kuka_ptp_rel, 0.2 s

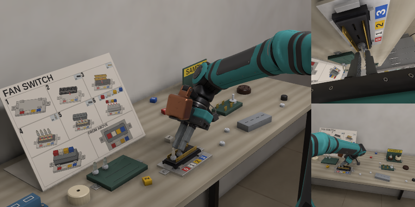R joints 32 -8 125 39 85 -125, 483 -99 58, 9 68 -73, -99 14 0, 12. Camera -122 951 715, 50 -77 -39, -84 -54 -3

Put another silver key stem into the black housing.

PTP_REL {A1 -0.01, A2 -0.42, A3 -0.66, A4 -0.05, A5 0.83, A6 0.67}
